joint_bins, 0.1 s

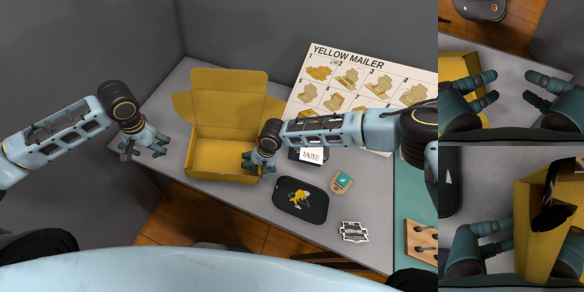R joints 80 23 -124 86 82 -51 -20, 438 -107 799, 0 1 -100, 2 100 1, 3, tips 19 -1 106, 19 18 108, -19 19 108, -19 -1 106. L joints 30 58 -44 119 61 -96 -44, 394 250 936, 0 0 -100, 3 100 0, 36, tips 19 26 110, 19 -26 110, -19 -26 111, -19 26 111. Torso joints 783. Base. Head 6 59. Camera 120 7 1468, 51 5 -86, 10 -99 0

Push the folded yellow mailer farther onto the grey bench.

128 128 128 128 128 128 128 0 128 128 128 128 128 128 128 128 128 128 128 128 128 128 128 128 128 128 128 82 128 128 128 128 128 128 128 128 128 128 128 128 128 128 128 128 128 128
